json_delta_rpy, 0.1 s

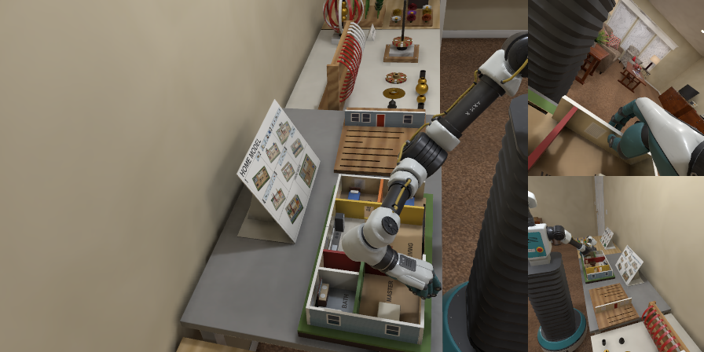R 400 -370 97, -2 23 -97, 1 97 23, 9, tips 15 37 123, 25 61 126, 7 61 126, -10 40 63, -21 39 57. Base. Camera 1163 -435 1078, -73 -29 -62, -27 95 -12

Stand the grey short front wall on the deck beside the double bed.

{"arm": {"grip": 0.13, "thumb": {"thumb_x": -0.1, "thumb_y": -2.3, "thumb_z": 0.2}, "middle": {"middle_x": -1.0, "middle_y": -0.7, "middle_z": -1.0}, "ring": {"ring_x": 0.1, "ring_y": -0.1, "ring_z": 1.1}, "little": {"little_x": -0.3, "little_y": -0.6, "little_z": 1.6}}}
